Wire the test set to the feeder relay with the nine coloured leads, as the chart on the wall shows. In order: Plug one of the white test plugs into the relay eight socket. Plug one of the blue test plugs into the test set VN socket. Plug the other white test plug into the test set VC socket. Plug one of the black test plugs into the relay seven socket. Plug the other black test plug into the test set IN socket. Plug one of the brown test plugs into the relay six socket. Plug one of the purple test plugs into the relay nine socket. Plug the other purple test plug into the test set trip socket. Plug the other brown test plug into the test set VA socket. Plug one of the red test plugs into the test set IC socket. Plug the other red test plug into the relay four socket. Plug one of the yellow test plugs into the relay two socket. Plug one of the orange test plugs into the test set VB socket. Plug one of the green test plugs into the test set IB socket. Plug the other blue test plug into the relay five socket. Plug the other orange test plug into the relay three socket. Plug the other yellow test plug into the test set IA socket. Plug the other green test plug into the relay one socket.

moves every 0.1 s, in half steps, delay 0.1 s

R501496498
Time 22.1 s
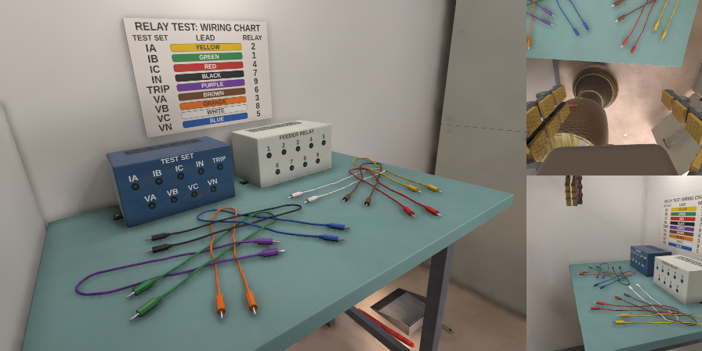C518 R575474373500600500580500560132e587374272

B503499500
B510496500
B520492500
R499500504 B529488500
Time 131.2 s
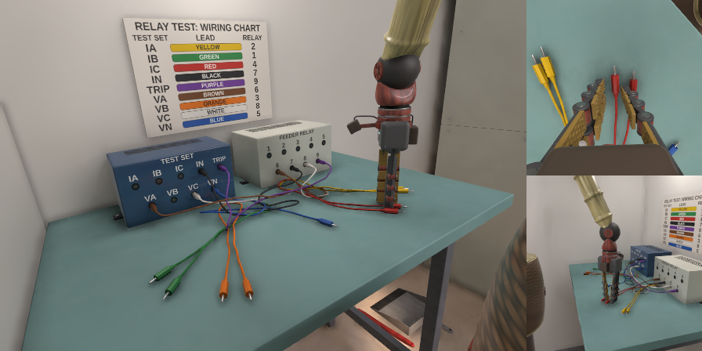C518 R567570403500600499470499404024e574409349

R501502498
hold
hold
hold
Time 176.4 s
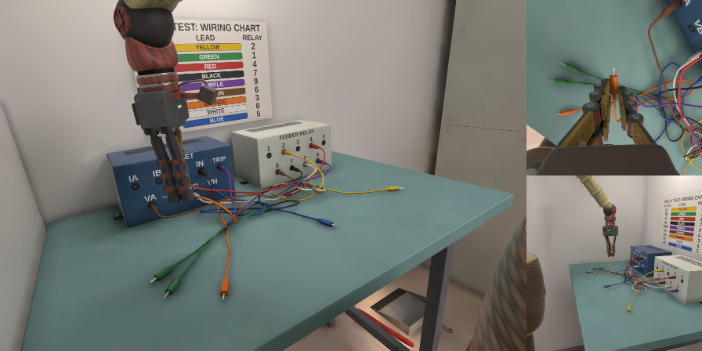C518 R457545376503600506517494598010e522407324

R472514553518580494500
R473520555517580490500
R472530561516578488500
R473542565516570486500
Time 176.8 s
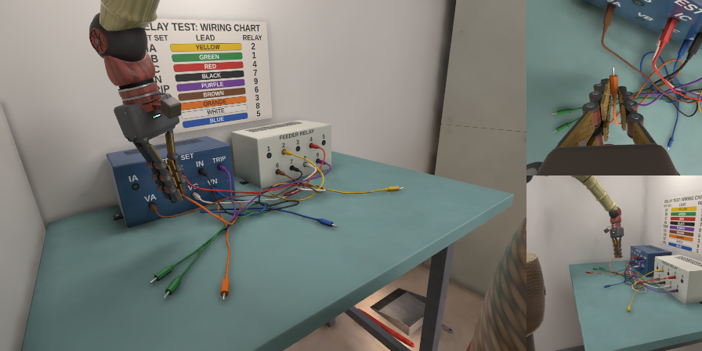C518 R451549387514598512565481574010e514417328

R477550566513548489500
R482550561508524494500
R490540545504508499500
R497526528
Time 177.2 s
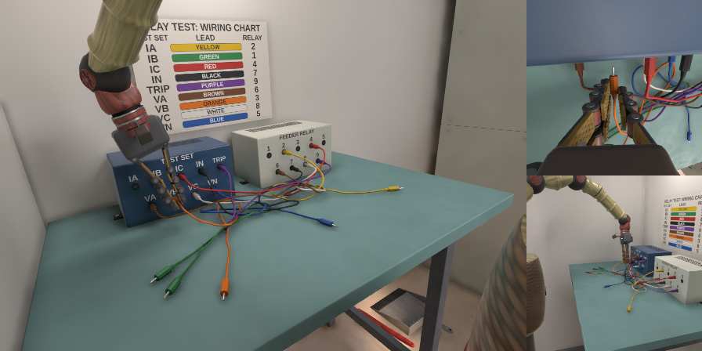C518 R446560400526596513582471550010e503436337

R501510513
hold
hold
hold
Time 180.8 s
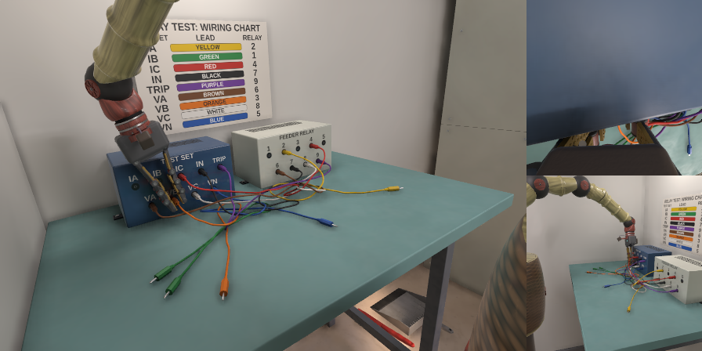C518 R443562407525596514581471551022e501444341

hold
R502496499
R502476492
R499450481500500500520
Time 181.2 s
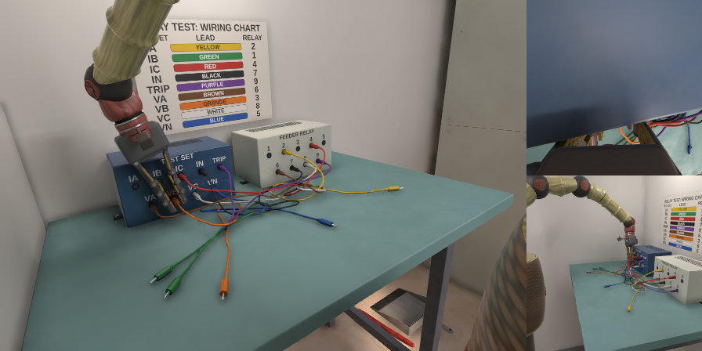C518 R443562407525596514581471551022e501445341

R496422458497490503500
R498408435494474509500
R504418427489452512500
R510438430486436513500
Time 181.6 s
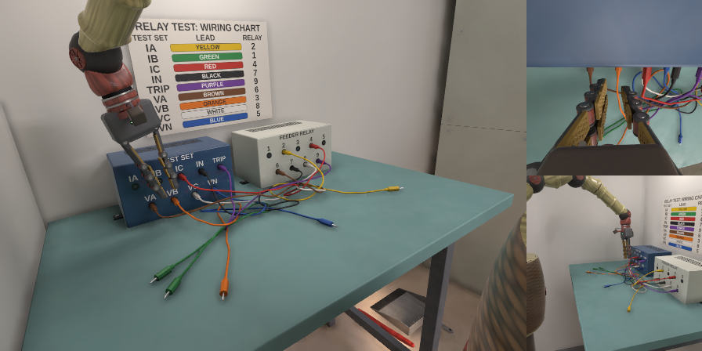C518 R442548398520597514576475560023e504432336

R515466434482426512500
R515478434482422512500
R516490432481420510500
R519496428480420505500
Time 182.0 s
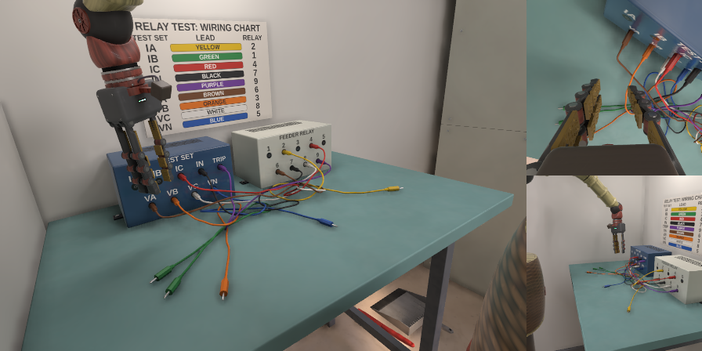C518 R444541385505599510537488592042e513416327

R520504429481420501500
R522510429485420500500
R523518434492420500500
R525526436496420501500
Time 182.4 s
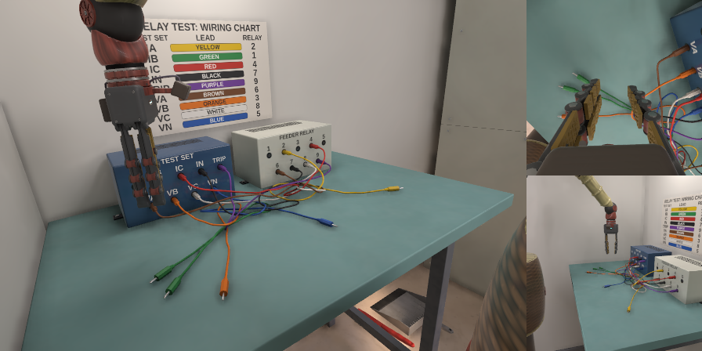C518 R447543371501600501483499599042e517410323

R524536440498418501500
R520544445498420501500
R517552457498430499500
R513556466498444499500
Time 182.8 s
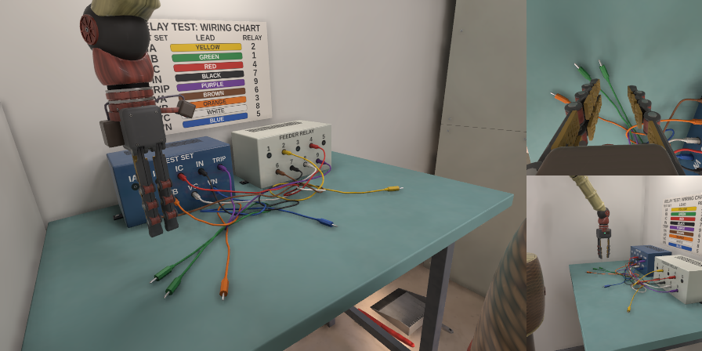C518 R451551359500600500434500575042e518409319

R509552480500464500500
R506536491499482502500
R505518497
hold
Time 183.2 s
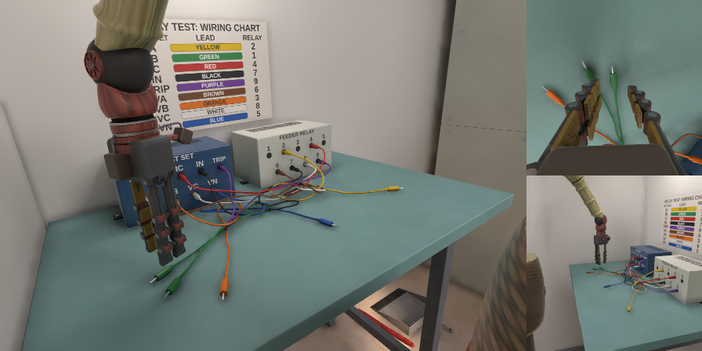C518 R452560355500600500419500559042e515413319

hold
hold
hold
R503518505500494500480
R506540510500488500500
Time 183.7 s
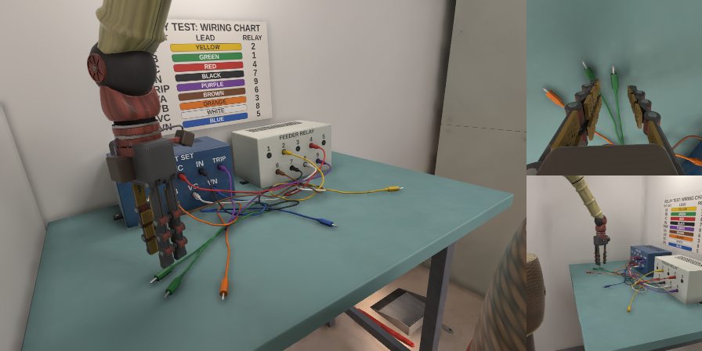C518 R452561355500600500419500558042e515414319

R506546508
R503528505
R502514499502500501500
R504508499
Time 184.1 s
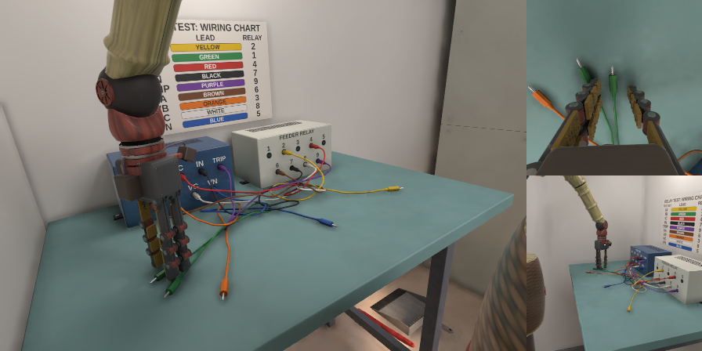C518 R452569357500600499416501554038e512419322

hold
R499506502499500502476
hold
hold
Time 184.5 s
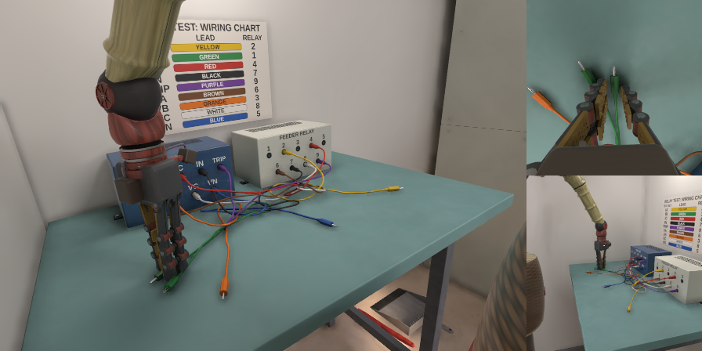C518 R453570356501600500416501554019e511419322

hold
hold
hold
hold
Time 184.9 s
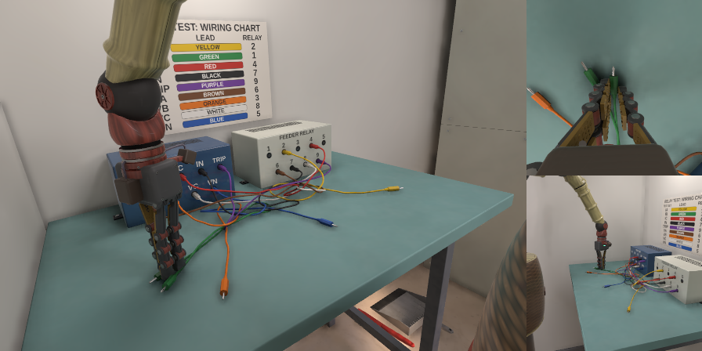C518 R453570357501600500416501554011e511420322

hold
R502494501
R500482500500500500500
R494474498
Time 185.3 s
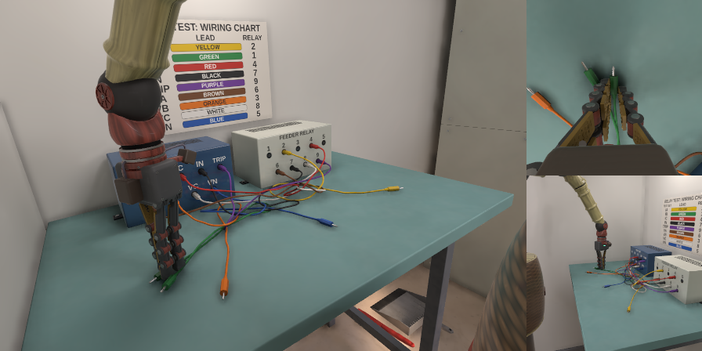C518 R453570357501600500416501554011e511419322

R489470495
R481478493
R475488492
R475502492
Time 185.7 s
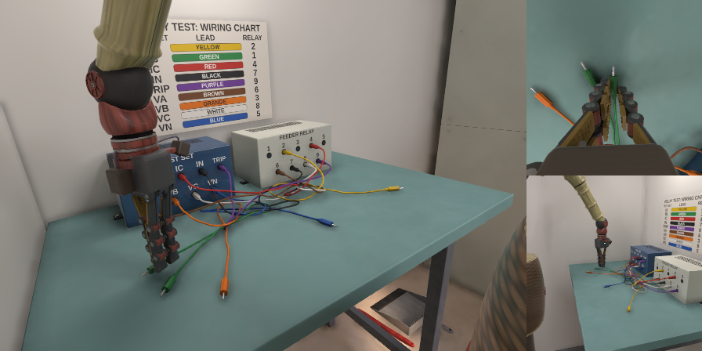C518 R450566356501600500416501554011e511417321

R483512494501500502500
R493516496
R501514498
R502508499
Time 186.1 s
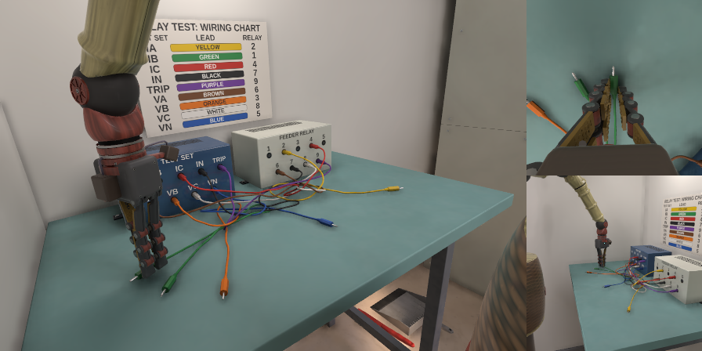C518 R446568355501600500416500554011e509420320

R504504499500500500510
R502500499500500500508
hold
hold
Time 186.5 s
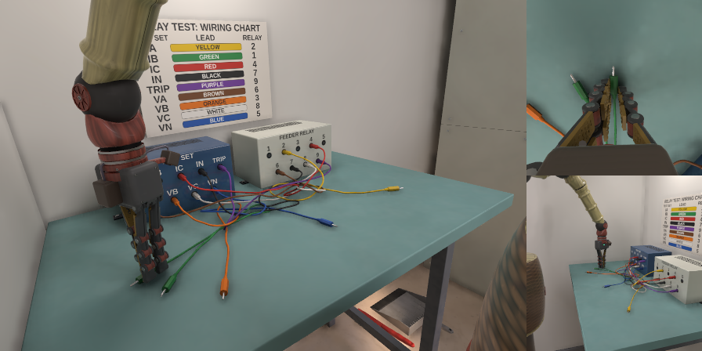C518 R446570355500600500416500554011e508421320

hold
hold
R504498501
R504500501
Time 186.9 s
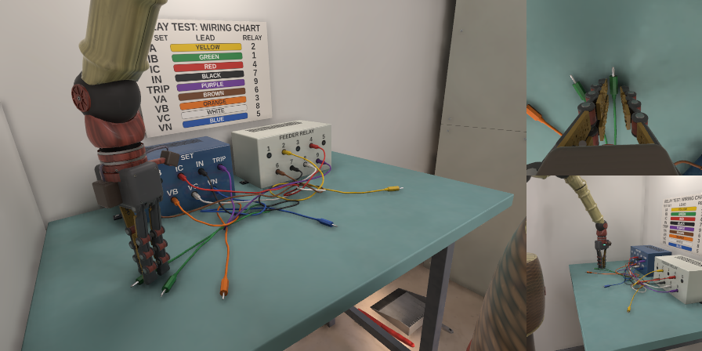C518 R446570355500600500416500554019e508421320

R504504501
hold
hold
R502498499500502500500
hold
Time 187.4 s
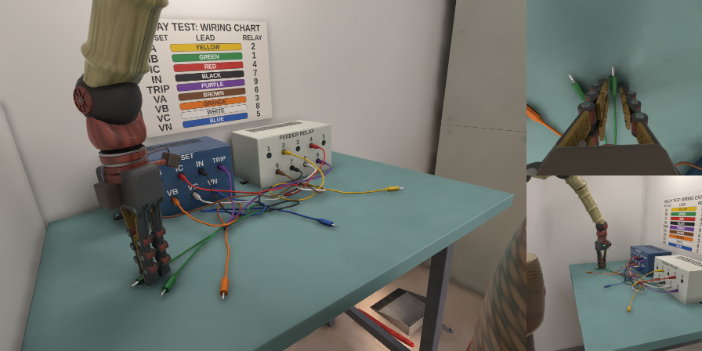C518 R446571355500600500416500554019e508422321

R504500499500502500500
hold
R504500499500502500491
R504500499500500500491
R504500499500500500491
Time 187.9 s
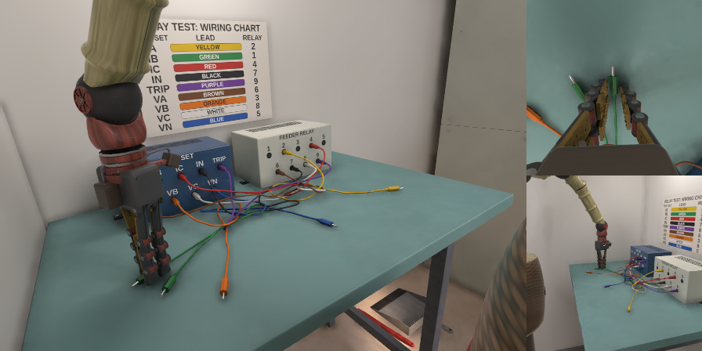C518 R446571355500600500417500555019e508422321

hold
R502500499500500500485
hold
hold
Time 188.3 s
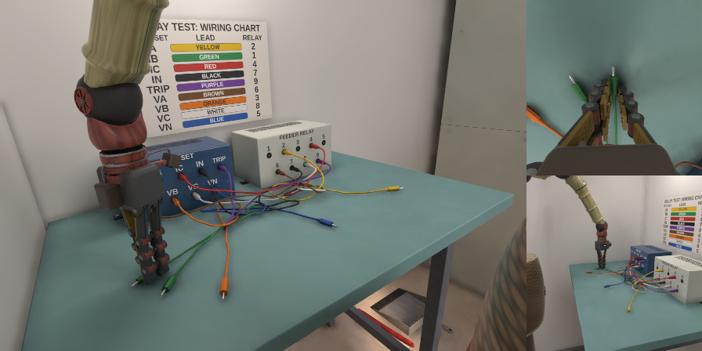C518 R446571355500600500417500555011e508422321

hold
hold
hold
hold
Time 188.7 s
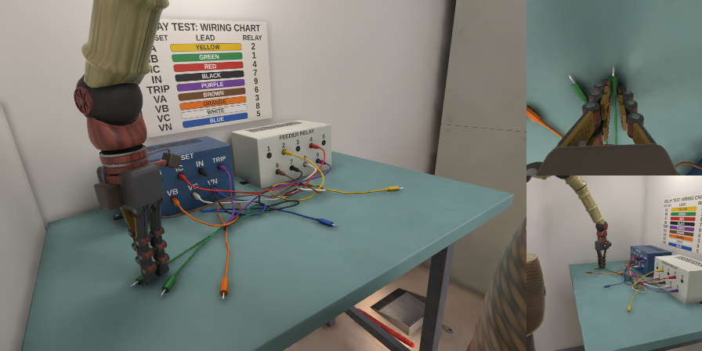C518 R446571355500600500417500555011e508422321

hold
R504474501500504500500
R503448505500512500500
R501424519500534500500
R505422528500558500500
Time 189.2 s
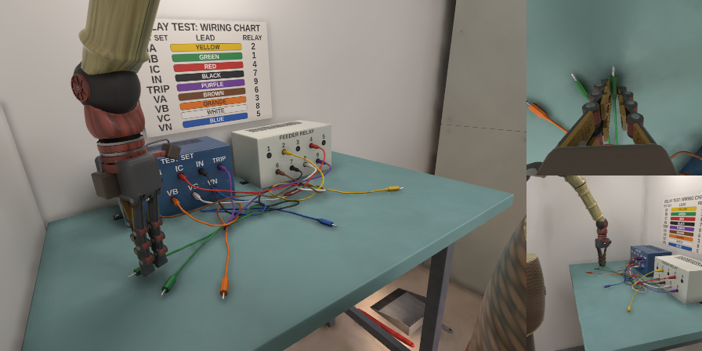C518 R446565356500600500420500560011e509419320

R503428538500572500500
R502438540500576500500
R503448544501578498500
R503452546501578498500
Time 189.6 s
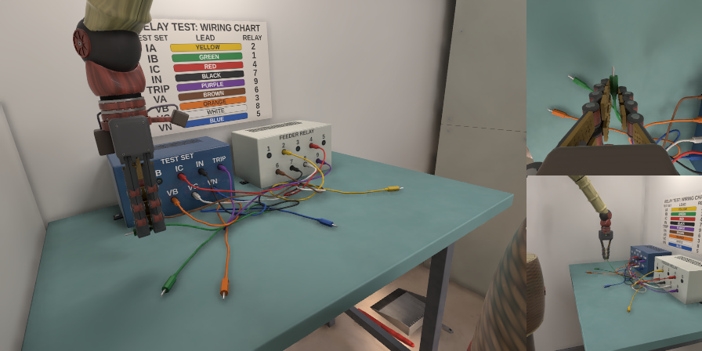C518 R446552363500600500457500590011e514413321

R502456550500578500500
R501458554500578500500
R502462556500578500500
R500468558500578500500
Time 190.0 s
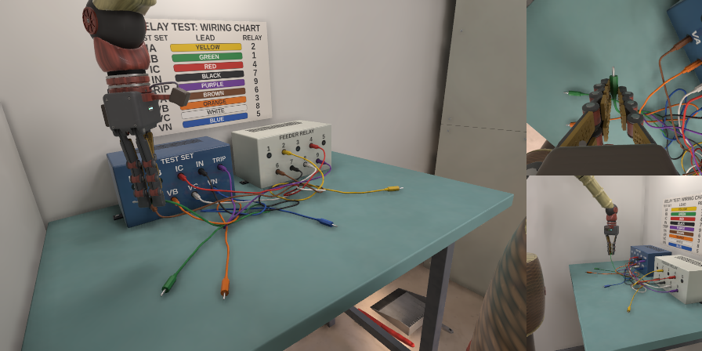C518 R446544374501600500510500599011e516411324

R497476559500576500500
R496484563501576498500
R493494566501578498500
R489506565502574501500
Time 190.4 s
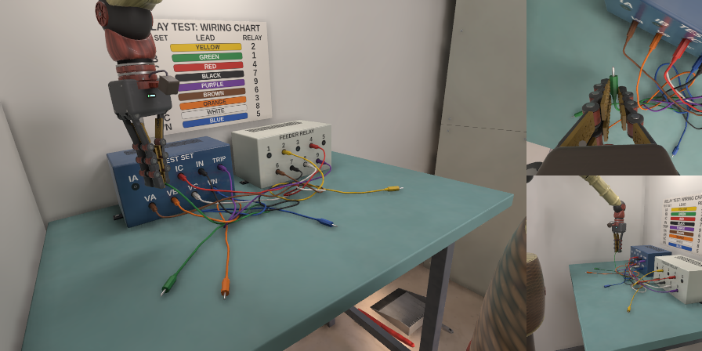C518 R445540386501600499559500581011e516414330

R486522562502558501500
R484532556502540501500
R488534540500520500500
R492526525
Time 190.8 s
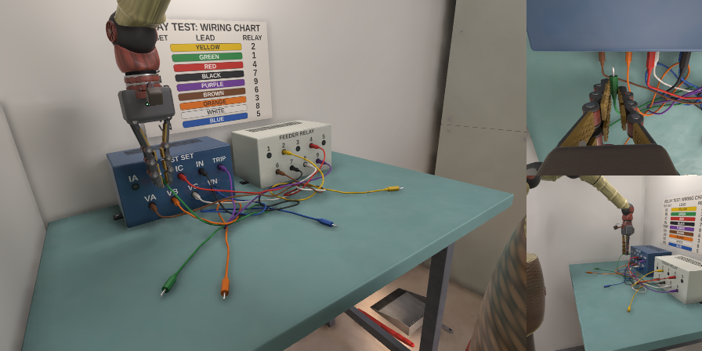C518 R442546398502600498585500553011e513423338

R497510510501500502500
R502500501
hold
hold
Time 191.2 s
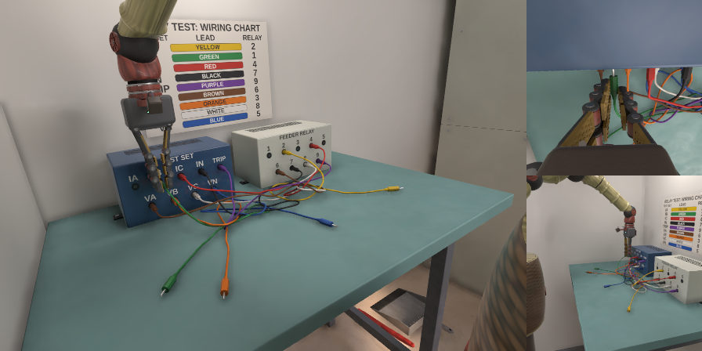C518 R441548400501600499585500553011e511427340

hold
R501498504
R500496508
R499494510
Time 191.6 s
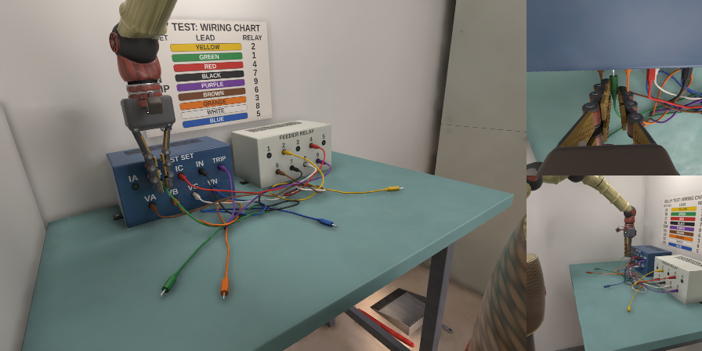C518 R441549401501600499585500553011e511427340

R497494510
R497496510
R496496509
R495494513502500501500
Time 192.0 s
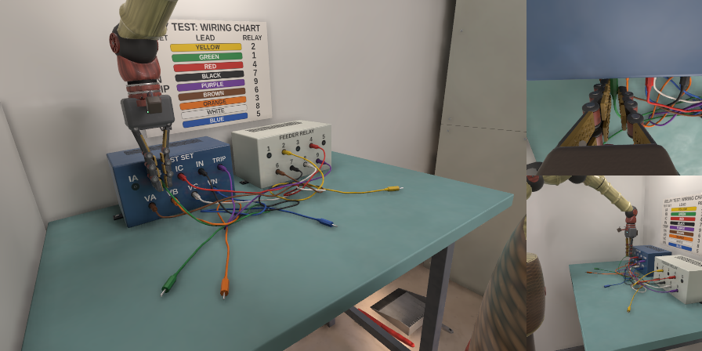C518 R440549403501600499585500553011e511429342

R492492514503500503500
R492492516
R492492516505500505500
R491490518
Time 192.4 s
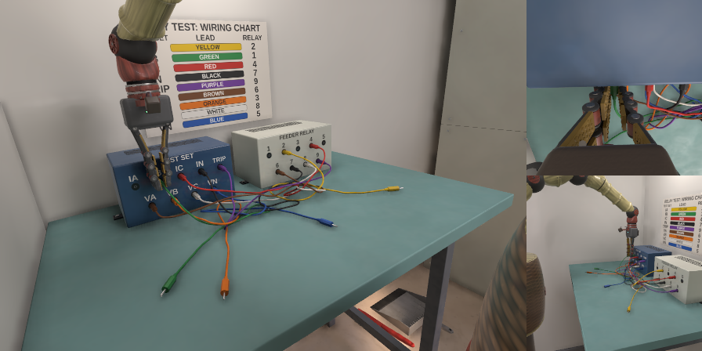C518 R439549404501600499585500553011e510431343

R492490516
hold
hold
R498492506501500502500
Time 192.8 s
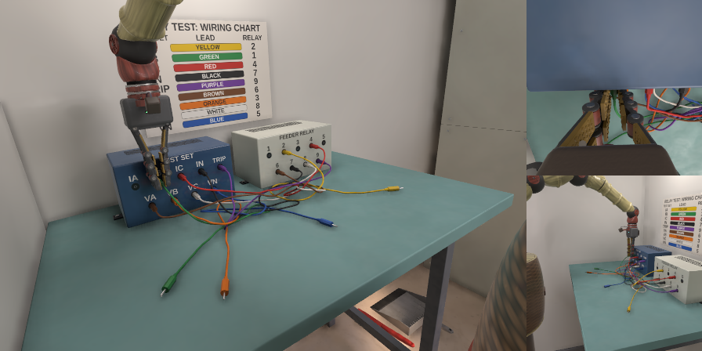C518 R438549405500600499585500553011e509432343

R502494499500500500500
R505494495
R506494493499500498500
hold
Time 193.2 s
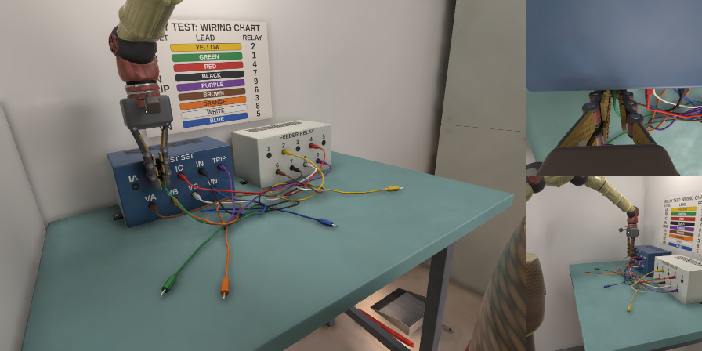C518 R438549405501600499585500553011e510431343

hold
hold
R505494497500500500500
hold
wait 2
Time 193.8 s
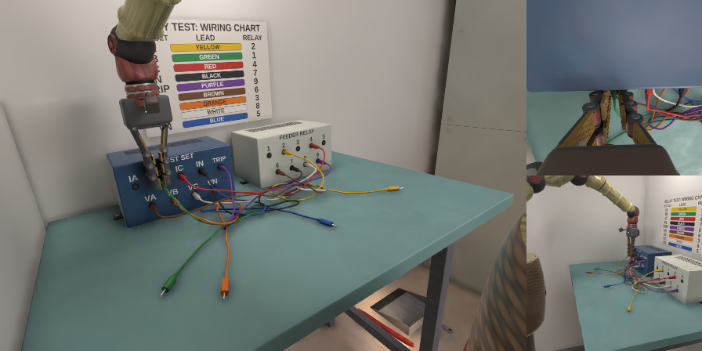C518 R438549405502600499585499553011e510431343

R505494497500500500511
hold
hold
hold
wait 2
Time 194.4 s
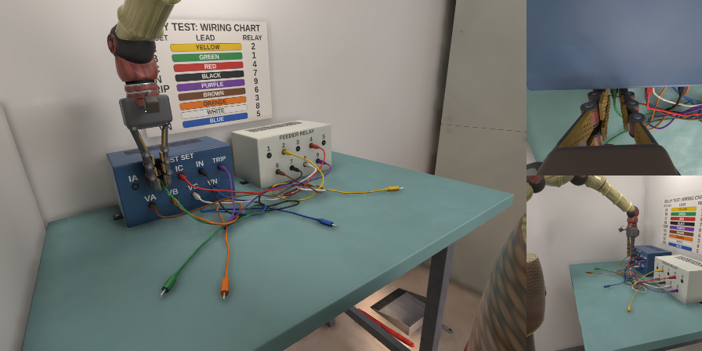C518 R438548405502600499585499553017e510431343

R505492497
R512474493
R529458485499506502520
R557450478499518502500
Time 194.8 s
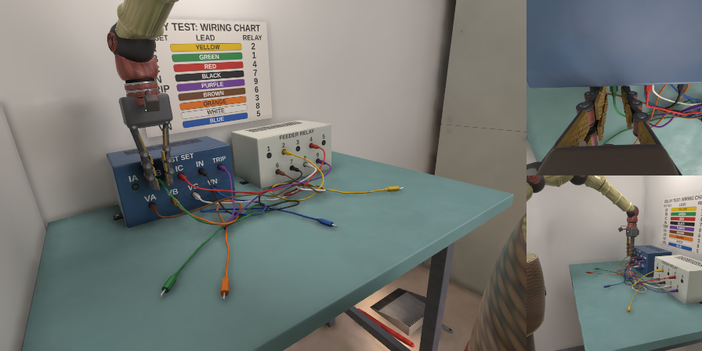C518 R439548404502600499585499553022e510429342

R583458476500536500500
R587472481500556500500
R583492484500570500500
R576504487498578499500
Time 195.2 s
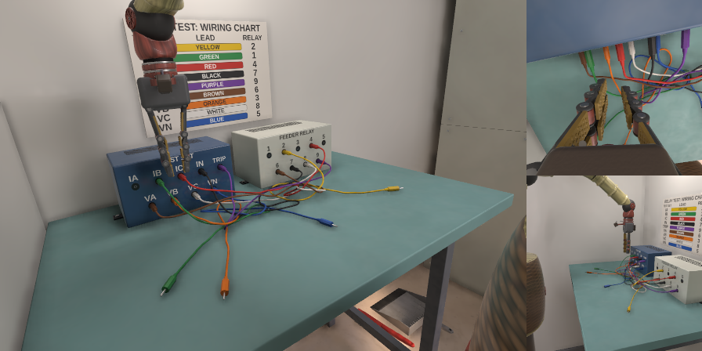C518 R452539400500600499595500532022e520416338

R573506490499580498500
R571508489501580498500
R571508489501578498500
R571510487500578500500
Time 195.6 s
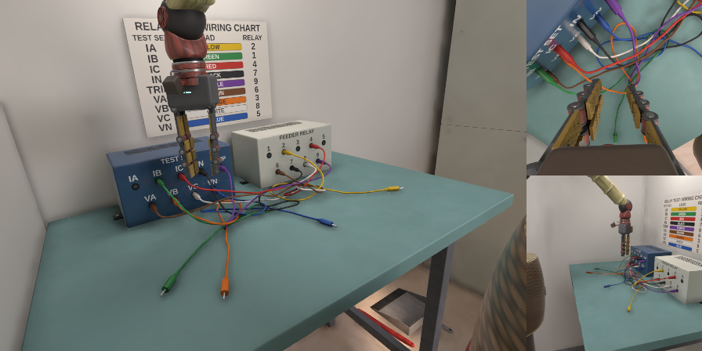C518 R466541398500600499598500479042e527410336

R572510492500580500500
R572514492500580500500
R570514493501580498500
R568516491501578498500
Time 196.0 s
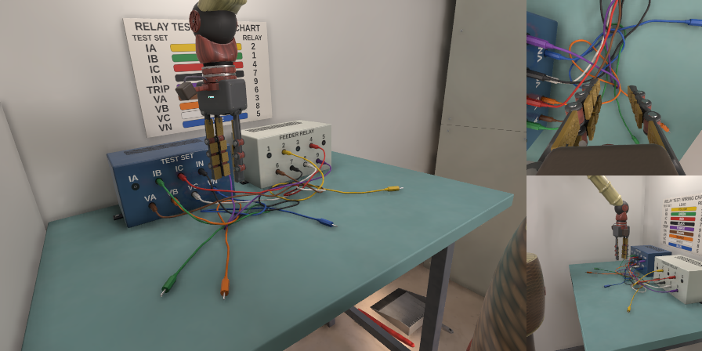C518 R480544396499600499572500431042e535406335

R568516491501578498500
R568518491500578500500
R568518493500580500500
R570520493501580498500
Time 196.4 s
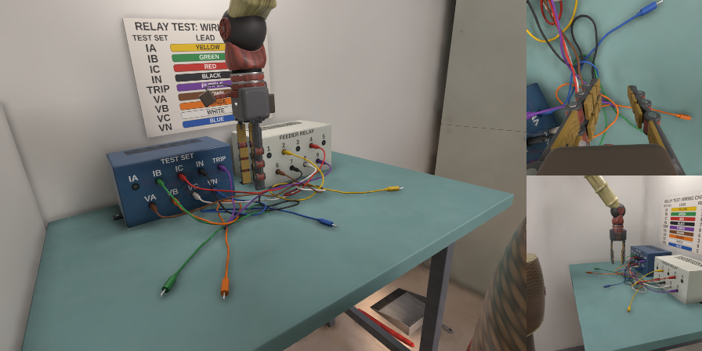C518 R493548394499600500526500403042e540403334

R570520493501580498500
R568522493501578498500
R570524491500578500500
R575526490500578500500
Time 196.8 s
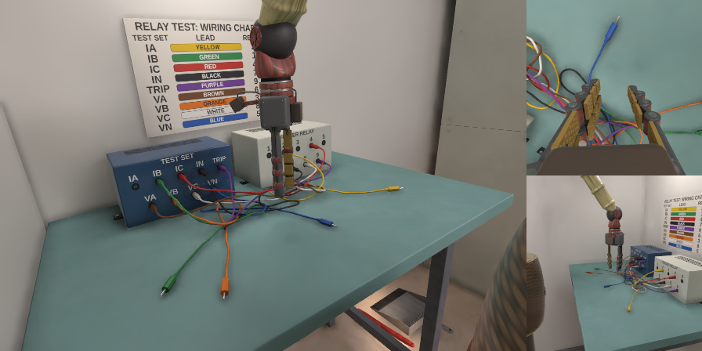C518 R507552392500600500471500404042e546403335

R579528491500568500500
R575532490499548498500
R559526495501528498500
R534518494
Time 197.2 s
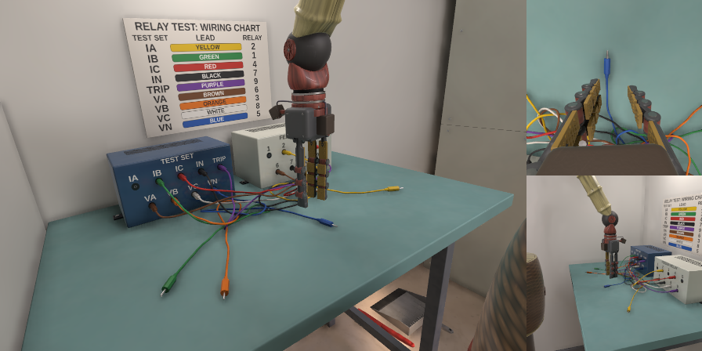C518 R521558391500600500432500427042e551403336

R513506499
R502500499
R501498498500500500500
hold
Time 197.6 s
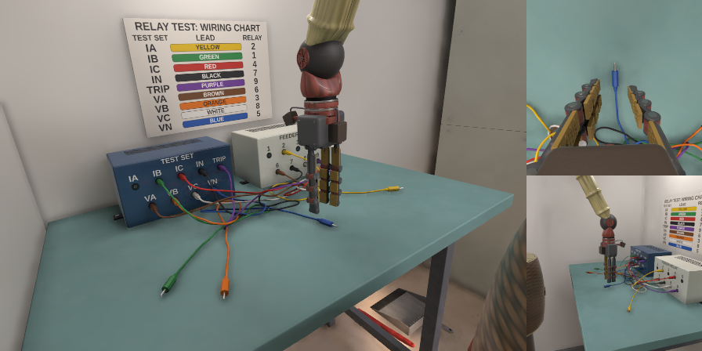C518 R526561390500600500428500431042e553404338

hold
R502520501500502500480
R500540500
R501544498
